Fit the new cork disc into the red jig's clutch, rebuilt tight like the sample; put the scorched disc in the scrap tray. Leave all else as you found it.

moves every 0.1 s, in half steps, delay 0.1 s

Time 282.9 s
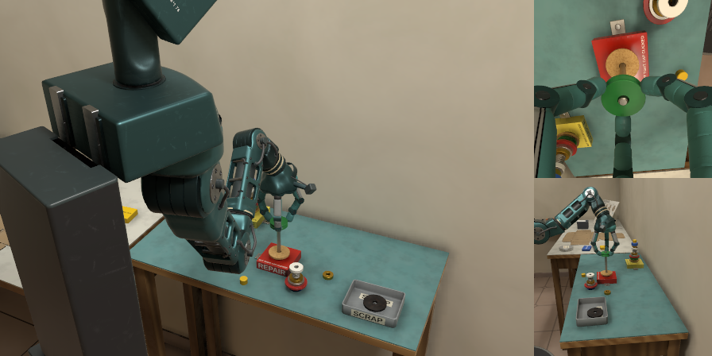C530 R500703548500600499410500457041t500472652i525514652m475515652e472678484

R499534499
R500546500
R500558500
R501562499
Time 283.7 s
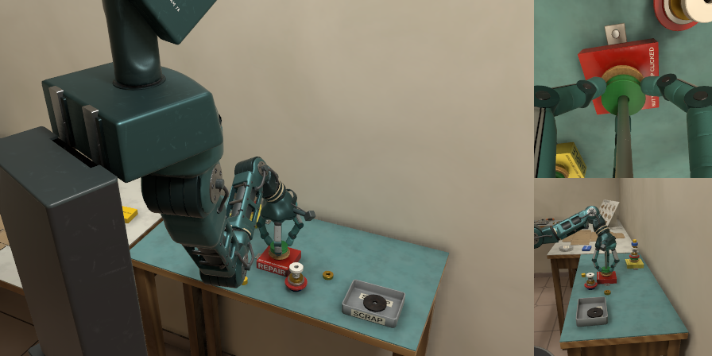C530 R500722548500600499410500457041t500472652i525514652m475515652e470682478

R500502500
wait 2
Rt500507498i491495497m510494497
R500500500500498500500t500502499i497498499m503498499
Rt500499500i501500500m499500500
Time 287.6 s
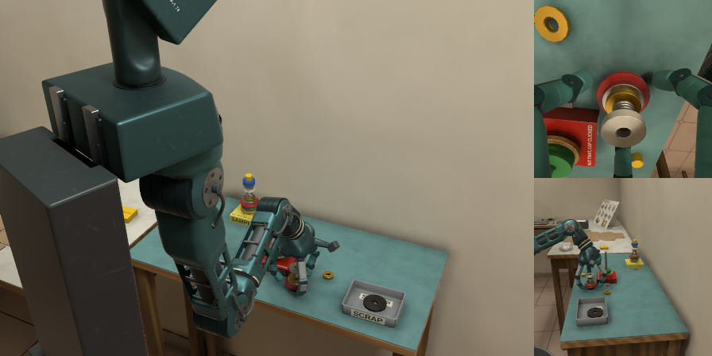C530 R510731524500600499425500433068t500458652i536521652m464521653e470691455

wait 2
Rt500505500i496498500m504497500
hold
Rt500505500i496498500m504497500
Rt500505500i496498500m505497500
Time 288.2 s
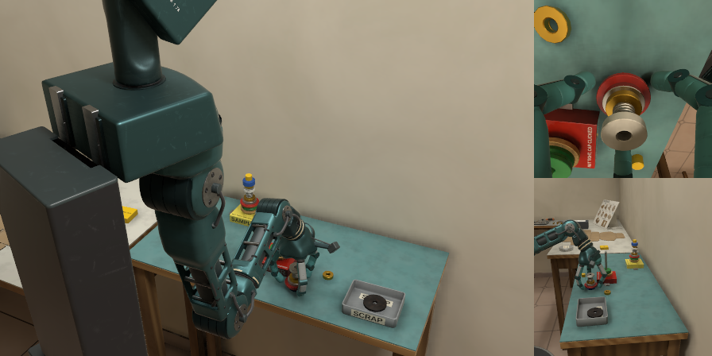C530 R510731524500600499425500434061t500461652i534520652m466519653e470691454

Rt500505500i496498500
Rt500505500i496498500m505497500
Rt500501500i499499500m501499500
Rt500505499i493496498m508496498
Rt500510496i487492495m514492494
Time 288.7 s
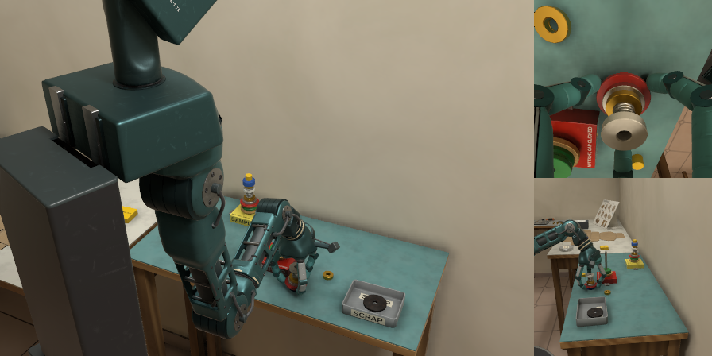C530 R510731524500600499425500433051t500467652i530517652m471517653e470691454

Rt500514495i483490493m518490492
R500496500500502500500m517490493
R500488500500506500500
R500472500500510500500
R499454501501512501500
R497436506500512500500
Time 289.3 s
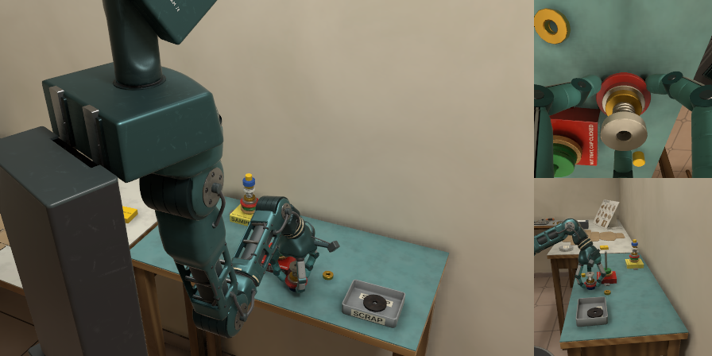C530 R510727523500600499422500437050t500467652i529517652m471517652e470691456

R495422514500510500500
R490416526500510500500
R486416536500510500500
R482418543499512501500
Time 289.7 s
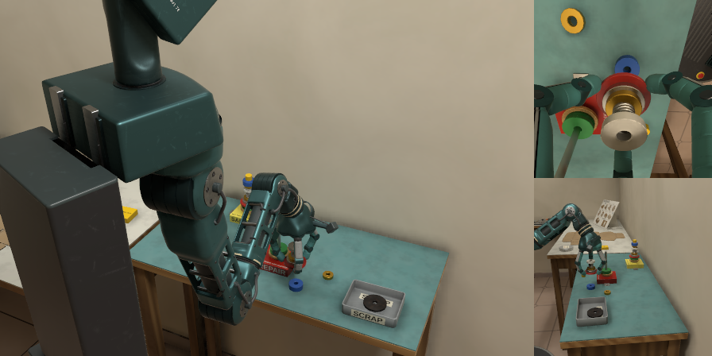C530 R508712527500600500417500443050t500467652i529517652m471517652e473687466

R479424549499512501500
R479432552500510500500
R479444552500510500500
R479460549500510500500
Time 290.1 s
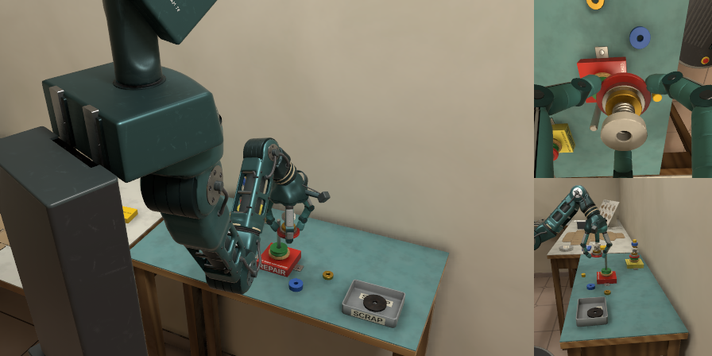C530 R504697537500600500413500450050t500467652i529517652m471517652e474680481

R481478547500510500500
R483494542500510500500
R487506532
R491510519
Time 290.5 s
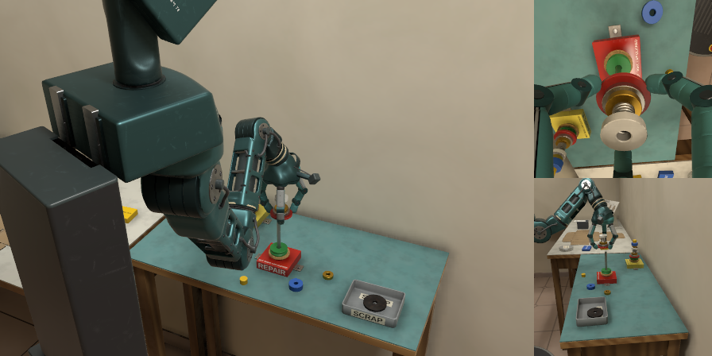C530 R501693545500600500410500456050t500467652i529517652m471517652e473676487

hold
hold
hold
hold
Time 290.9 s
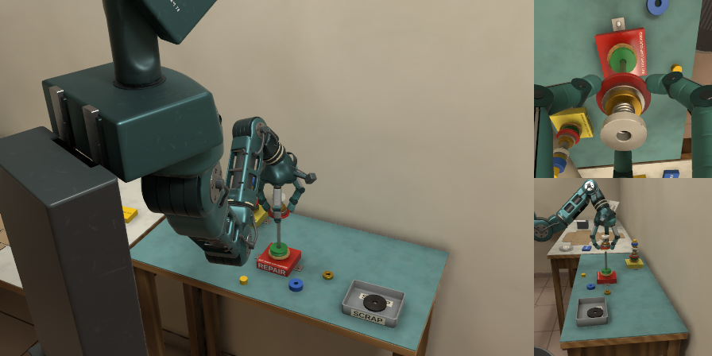C530 R500695548500600500410500457050t500467652i529517652m471517652e472675488

R500508500
R500516500
R500522500
R500520500
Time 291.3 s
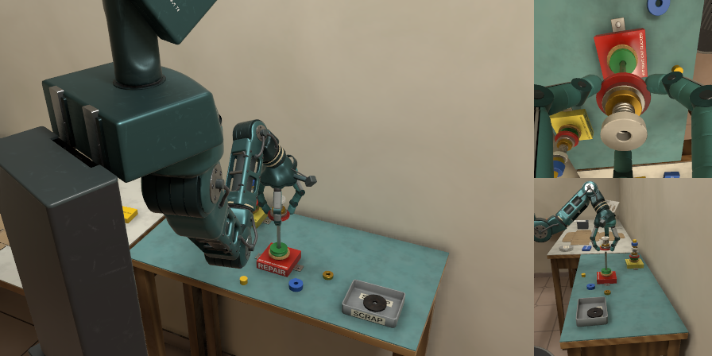C530 R500697548500600500410500456050t500467652i529517652m471517652e472676487

R500520500
R500518500
R500522500
R501528499
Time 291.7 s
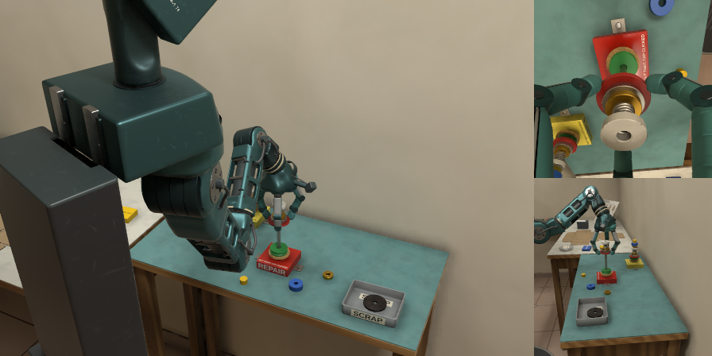C530 R500702548500600500410500456050t500467652i529517652m471517652e472678485

R501530499
R499530499
R500530500
R500532500
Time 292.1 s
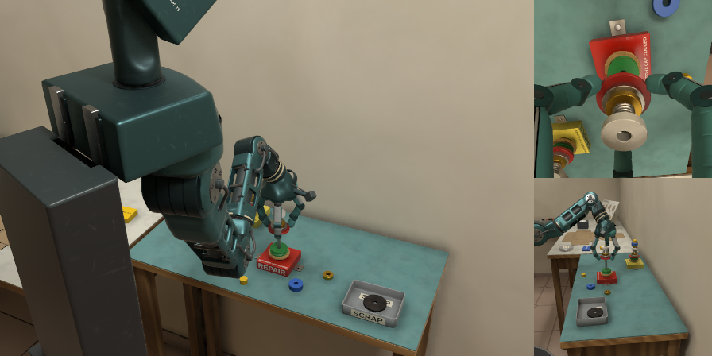C530 R500709548500600500410500456050t500467652i529517652m471517652e471679482

R500532500
R500534497
R500540500
R500544500
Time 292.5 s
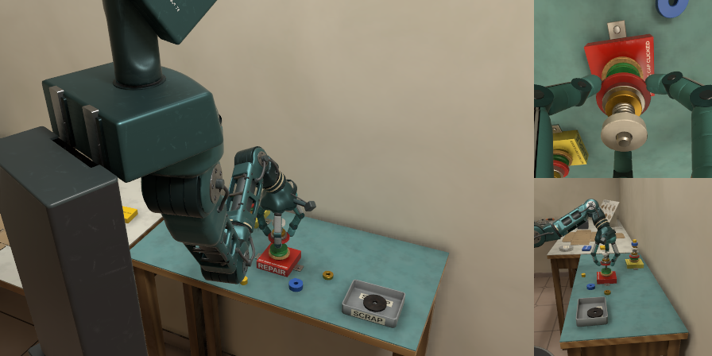C530 R500715548500600500410500456050t500467652i529517652m471517652e471681481

R500536500
R501522499
R500508500
hold
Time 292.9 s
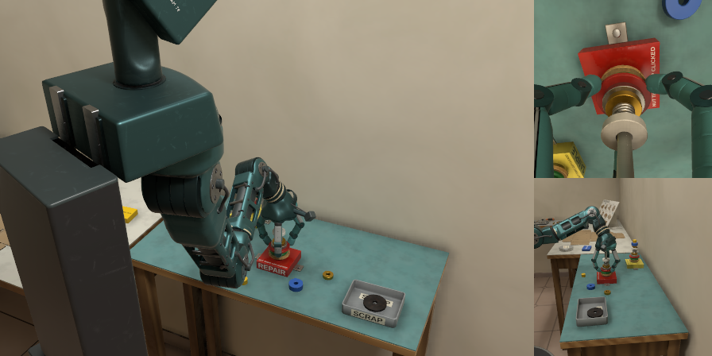C530 R500721548500600500410500456050t500467652i529517652m471517652e471682478

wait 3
Rt500510497i488492496m512493496
Rt500503499i496497499m504497499
Rt500499500i501500500m499500500
R500500500500498500500t500499500i501501500
R500492500500496500500t500498500i501501500m499501500
R500480500500494500500t500498500i502501500m498501500
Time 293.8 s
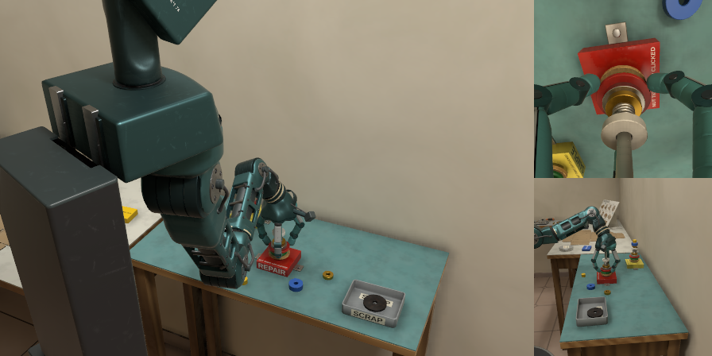C530 R500721548500600500411500455055t500465652i531518652m469518652e470682478

R500456500500494500500t500496500i504502500m496502500
R501436499500494500500t500496500i503502500m496502500
R501420499500492500500
R500416500500492500500
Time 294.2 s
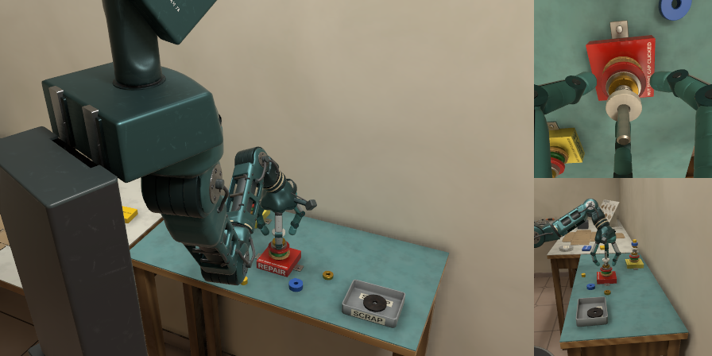C530 R500709548500600500413500451063t500460652i534520652m466520652e471680481

R499420501500492500500
R501432499499494501500
R511448494497494500500
R524462489499492499500
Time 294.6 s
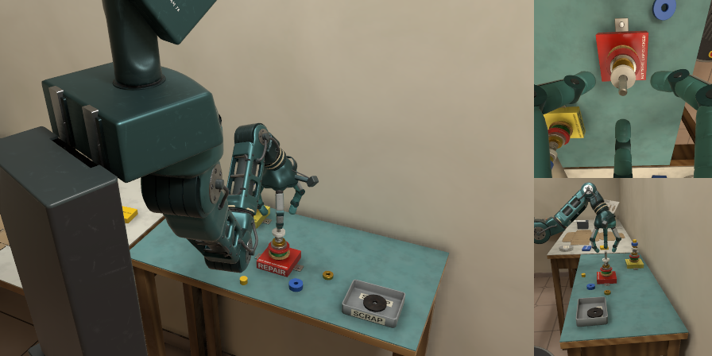C530 R501695547500600500415500447063t500460652i535520652m465520652e473676486

R539480482500492500500
R551498474500494500500
R561518469500494500500
R564536466500492500500
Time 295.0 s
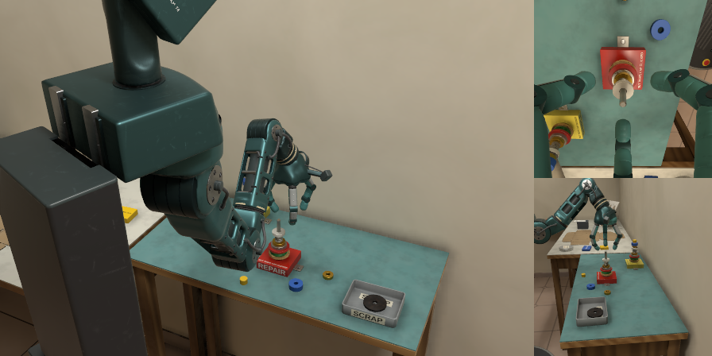C530 R508693544500600500418500443063t500460652i535520652m465520652e477676485

R567554466500492500500
R565568468500494500500
R562580468500494500500
R555588470500492500500
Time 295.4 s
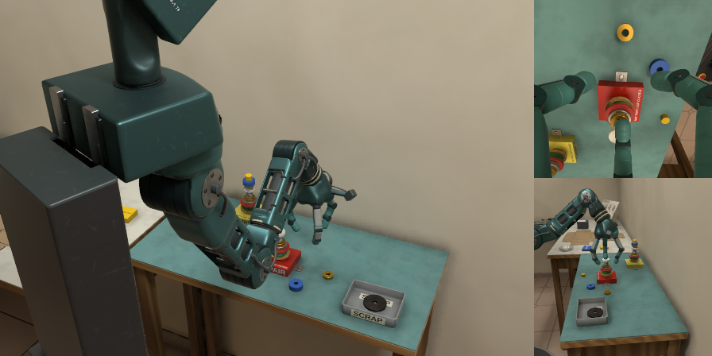C530 R524707536500600499421499438063t500460652i535520652m465520652e482681475

R544586476501492499500
R532578483501494499500
R517558491
R506538497
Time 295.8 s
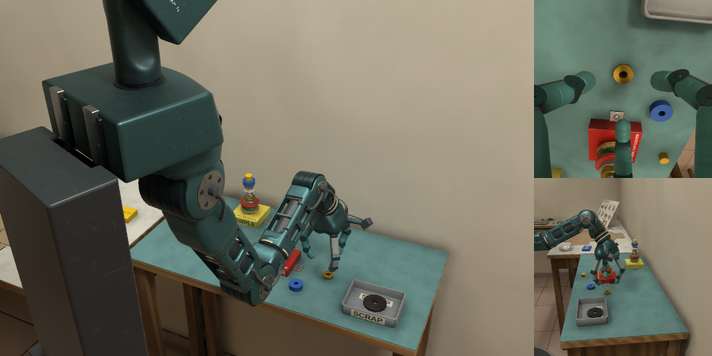C530 R530722532500600499424499435063t500460652i535520652m465520652e483684469

R500518500
hold
hold
hold
hold
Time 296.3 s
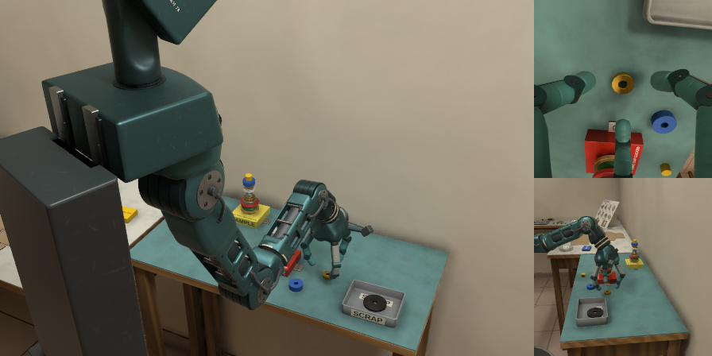C530 R531725532500600500424500435063t500460652i535520652m465520652e482685468

hold
R500502500e499490499
Re498482496
Re498476496
Re497476494
Re497470494
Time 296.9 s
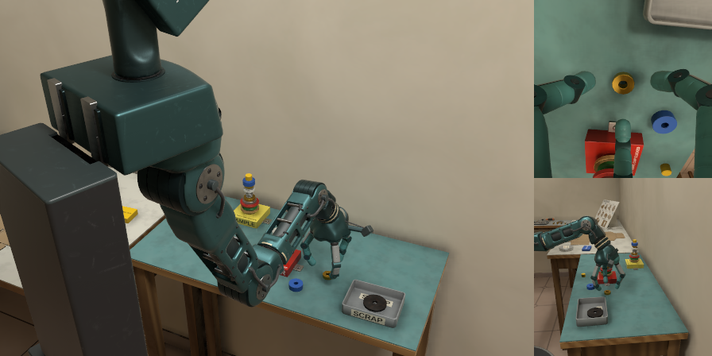C530 R531725532500600499424500435063t500460652i535520652m465520652e481680467

Re497466494
Re498462496
Re498460496
Re498458496
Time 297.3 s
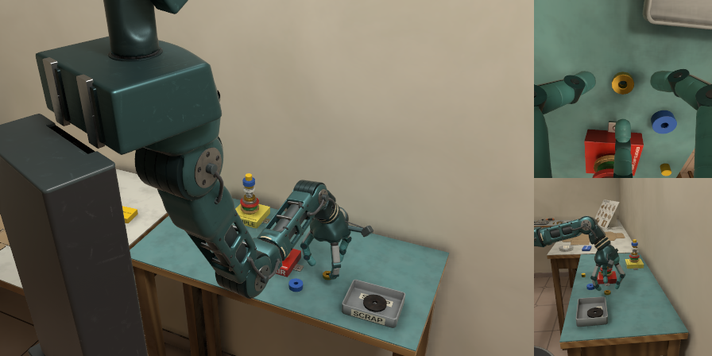C530 R531725532500600499424500435063t500460652i535520652m465520652e481673466

Re499458499
Re500458500
Re500456500
Re501454501
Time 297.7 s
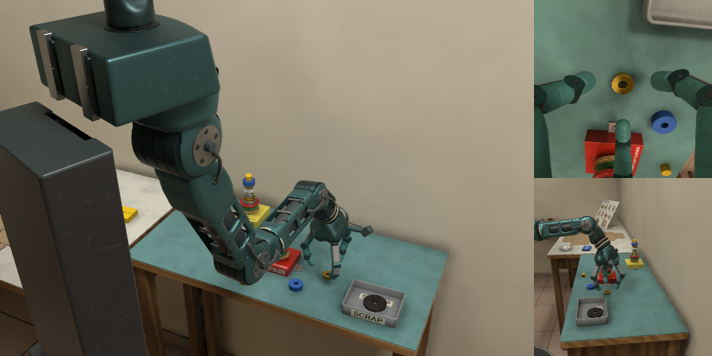C530 R531725532500600499424500435063t500460652i535520652m465520652e481664466

Re503452503
Re503454506
Re503460506
R500498500e503466506
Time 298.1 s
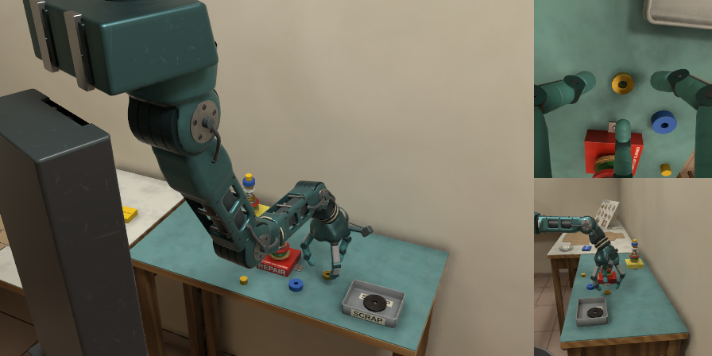C530 R531725532500600499424500435063t500460652i535520652m465520652e481655467

Re503470506
Re504476504
hold
R500498500e501490501
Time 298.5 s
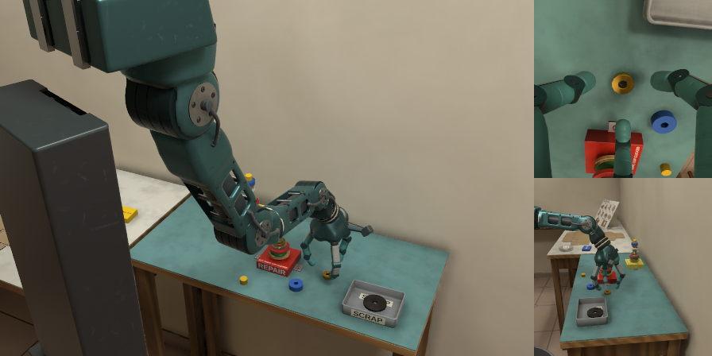C530 R531725532500600500424500435063t500460652i535520652m465520652e482650468

hold
hold
hold
hold
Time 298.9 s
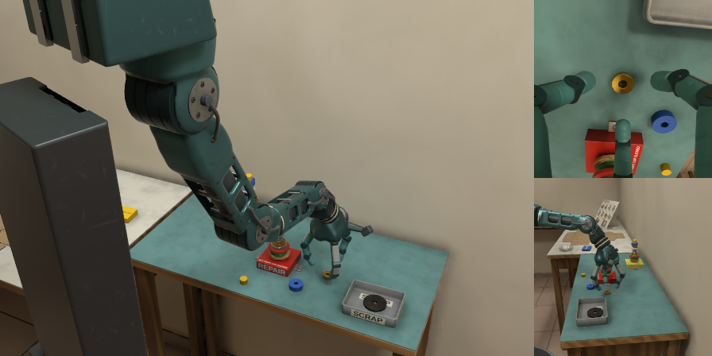C530 R531725532500600500424500435063t500460652i535520652m465520652e482649468

R500504500t500503500i497499500m503498500
R500508500501500501500t500505500i496498500m504497500
R500512500
R501514499t500500501i499500500m501499500
R501516499500502500500t500504499i495497499m506497498
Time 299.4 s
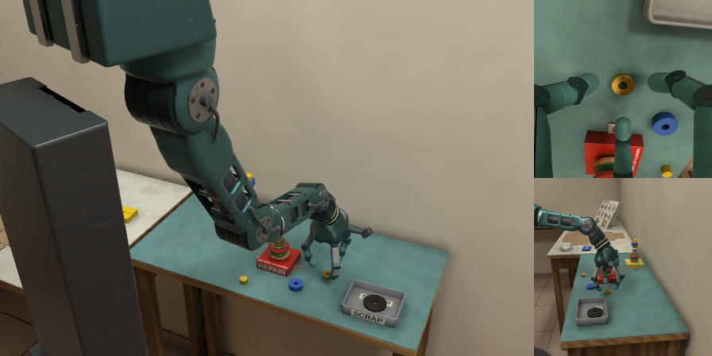C530 R531727532500600500424500435056t500464652i532518652m469518652e483649468

R500518500t500502500i499499500m502499500
R500522500t500504499i496498499m505497499
R500522500t500508498i490494497m510494497
R500514500t500499501i500500501m499501501
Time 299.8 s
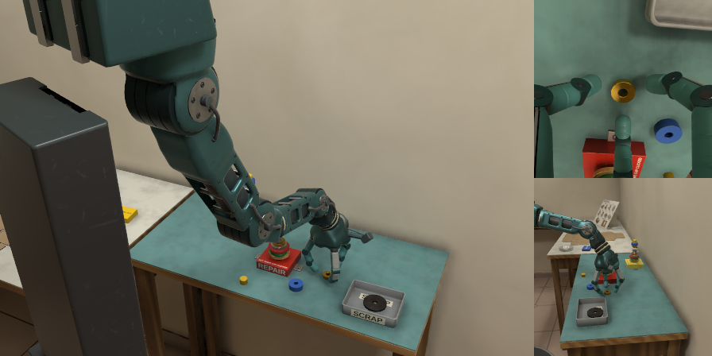C530 R531731532500600500423500436048t500467652i528516652m473516652e484647470

R501504501t500497501
hold
R500500500
Rt500503500i497498500m503498500
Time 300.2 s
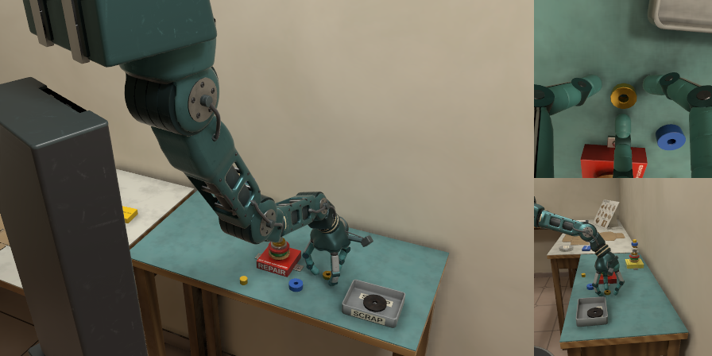C530 R531732532500600500423500436050t500466652i529517653m471517653e484647471

Rt500505500i495497500m505497500
Rt500505500
Rt500505500i495497500m505497500
Rt500505500i495497500m505497500
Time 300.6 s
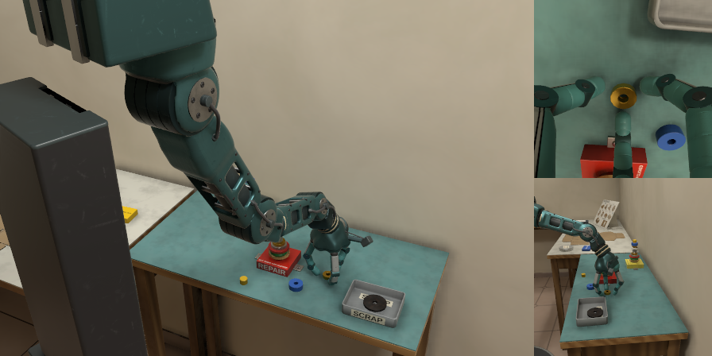C530 R531732532500600500423500436040t500471652i524514653m476514653e484647471

Rt500505500i495497500m505497500
Rt500505500i495497500m505497500
Rt500505500i495497500m505497500
Rt500505500i495497500m505497500
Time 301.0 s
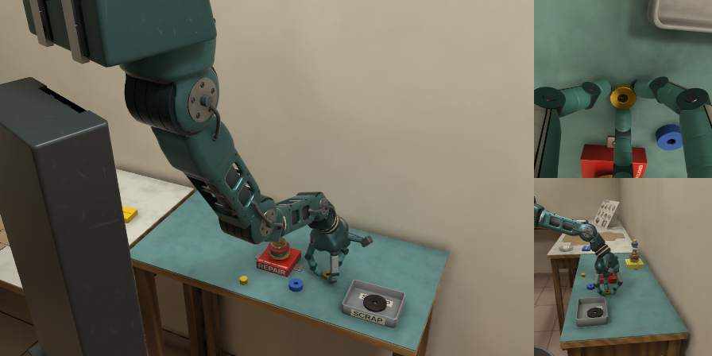C530 R531732532500600500423500436027t500477652i519511653m481511653e484647471

Rt500501500i498499499m502499499
Rt500505497i492495495m508495495
Rt500511494i485491491m515491491
R500498500t500515492i480489488m520489488
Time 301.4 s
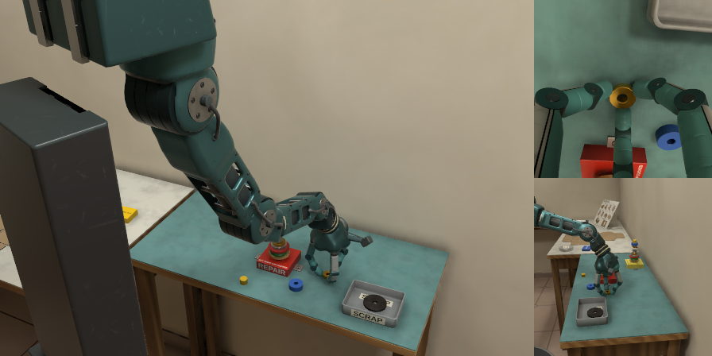C530 R531732532500600500423500436023t500479652i517510652m483510652e484647471

R500490500500496500500i481489489m519489489
R499476501500488500500t500514494
R492450506500484500500
R476428511500484500500
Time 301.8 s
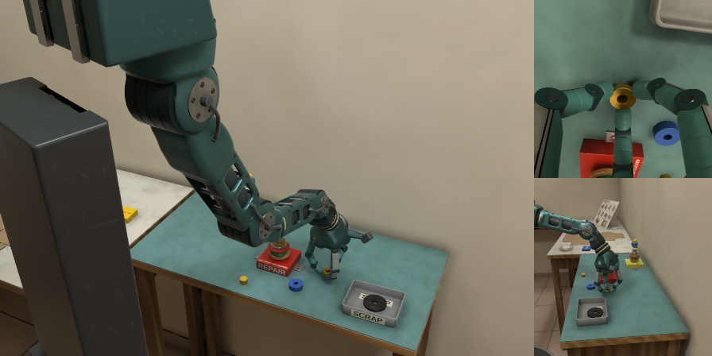C530 R531729532500600500427500432022t500480651i517510652m483510652e484648470

R460412520500484500500
R447408525500484500500
R440408532500484500500
R436414534500484500500
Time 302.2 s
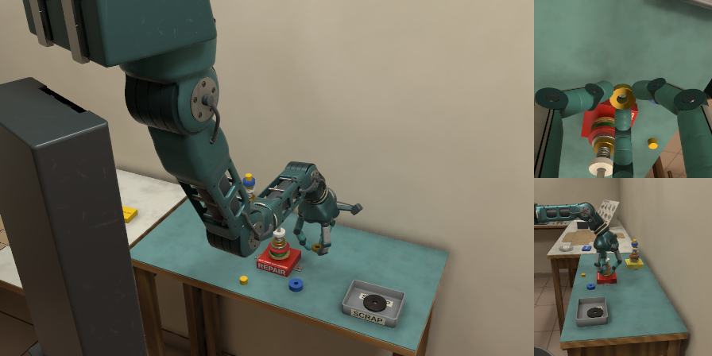C530 R520709537500600500436500423022t500480652i517510652m483510652e477651466

R435420535499484501500
R435430532499486501500
R438446532499486501500
R443468529500486500500
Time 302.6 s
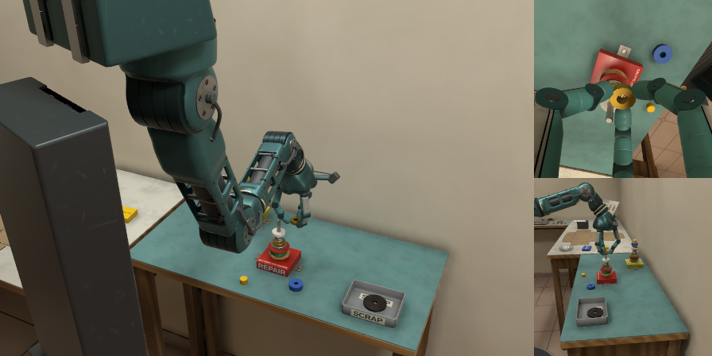C530 R507695544500600500444500417022t500480652i517510652m483510652e474650469

R454494523500488500500
R468512517
R483514509500498503500
hold
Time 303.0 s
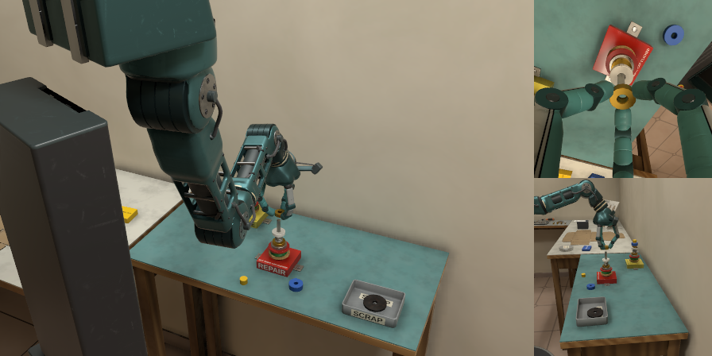C530 R500695548500600500449500414022t500480652i517510652m483510652e472650470

hold
hold
R500506500
R500512500
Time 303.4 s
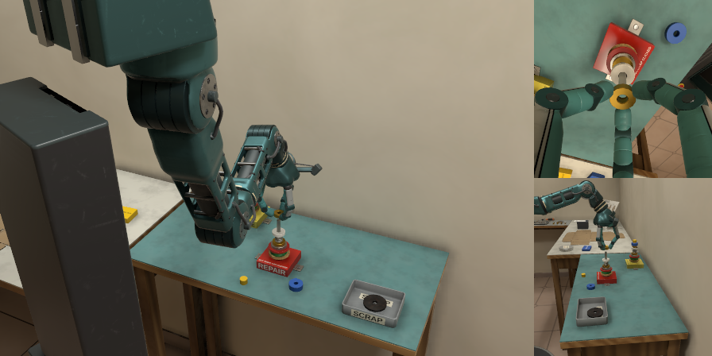C530 R500695548499600500449500414022t500480652i517510652m483510652e472650471

R500516500
R500516500
R500518500
R500522500
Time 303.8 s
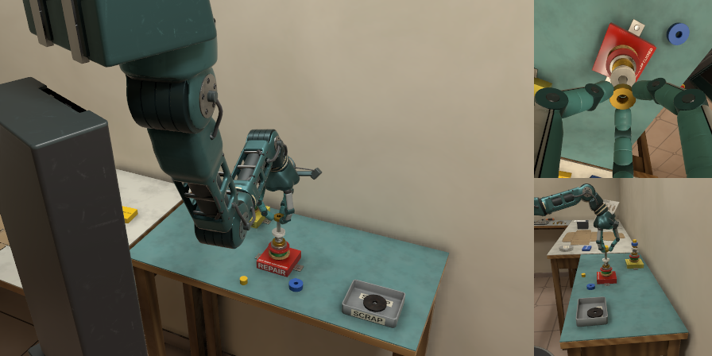C530 R500699548499600500449500414022t500480652i517510652m483510652e472650470

R500524500
R500526500
R500522500
R501516499
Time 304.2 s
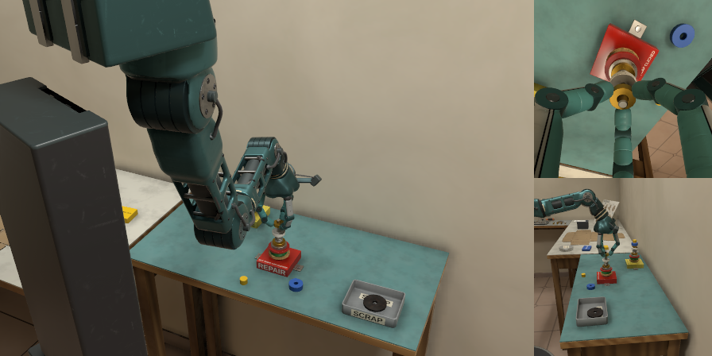C530 R500704548499600500449500414022t500480652i517510652m483510652e472650470

hold
hold
hold
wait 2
R500500500500506500500
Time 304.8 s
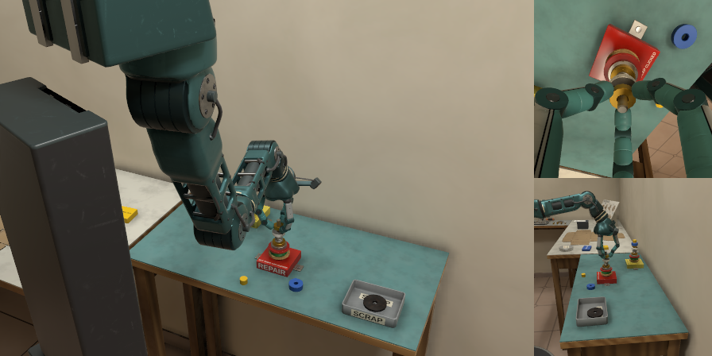C530 R500705548499600500449500414022t500480652i517510652m483510652e472650470

R500500500500518500500
R500500500500552500500
R500500500499588499500
R500502500499612499500
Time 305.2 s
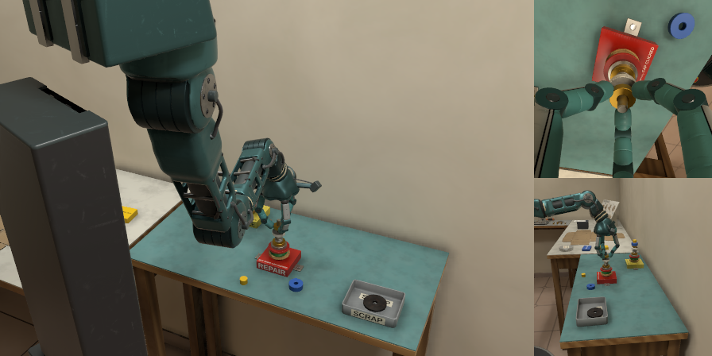C530 R500705548499600500423500436022t500480652i516509652m483510652e470649472

R500502500499620499500
R500500500500624500500
R500500500500624500500
R500500500500626500500
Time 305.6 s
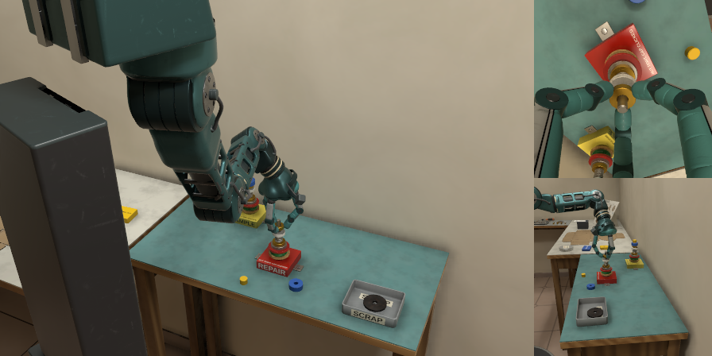C530 R500705548500600501401500516022t500480652i517510652m483510652e470642486

R500500500500626500500
R501500499500624500500
R501500499503624500500
R501500499507624501500
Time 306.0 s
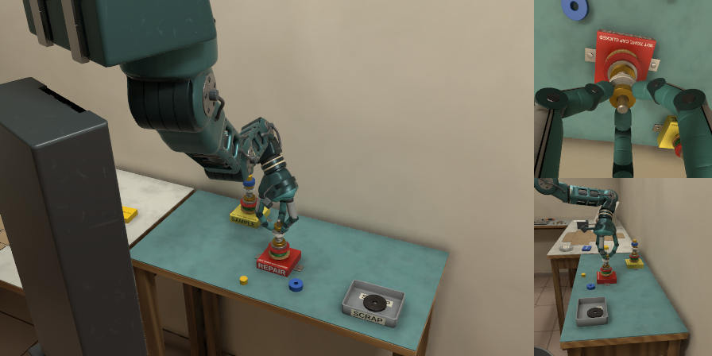C530 R500705548500600501440499580022t500480652i517510652m483510652e474630498

R500500497513624501500
R500500497511624502500
R501500499506624505500
R501500499500624508500
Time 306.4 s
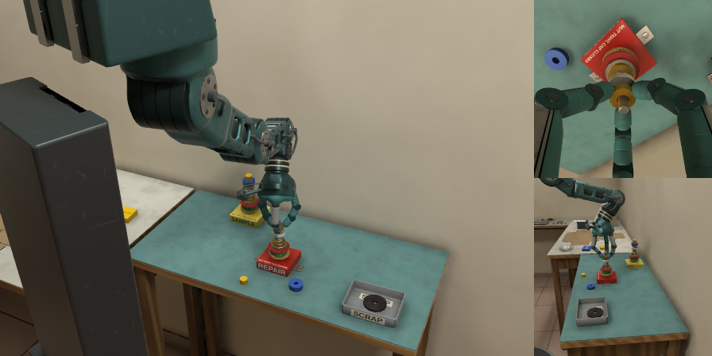C530 R500705548503600507523492597022t500481651i517510652m483510652e482623502

R503500500496624510500
R501500501495624509500
R501502501493624507500
R501502501496626504500
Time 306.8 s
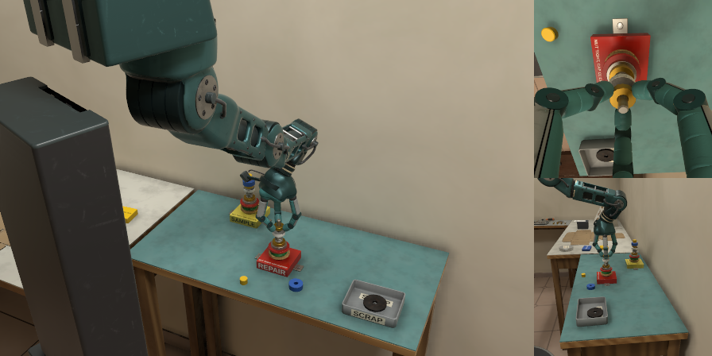C530 R500705548502600501590498544022t500480652i517510652m483510652e489623500

R501500499499624501500
R501500499501624499500
R501502499501624499500
R500502500501626499500
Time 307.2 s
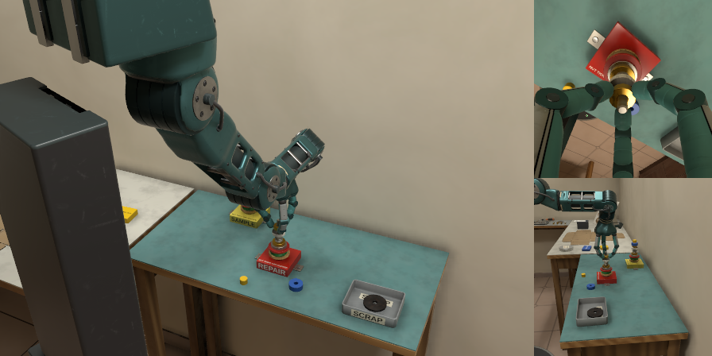C530 R500705548501600499587499450022t500480652i516510652m483510652e485641481

R501500499501624499500
R501500499501622499500
R500502500500620500500
R500500500501598499500
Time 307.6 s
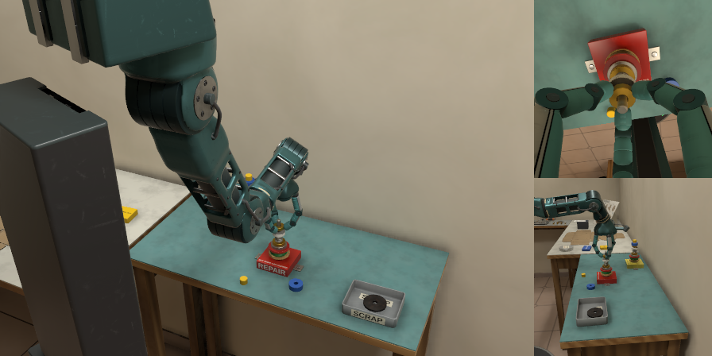C530 R500705548500600499528499404022t500480652i516510652m483510652e478648472

R500500500501572499500
R500500500501542499500
hold
hold
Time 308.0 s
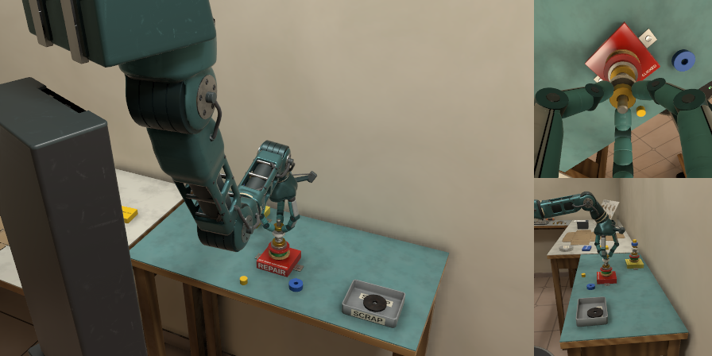C530 R500705548500600500483500401022t500480652i517510652m483510652e473651469

Rt500513494i483491491m517491491
R500500500500496500500t500506498i492496497m508496497
R500500500499492501500t500499500i500500501m500500501
R500500500499480501500i501500500m499500500
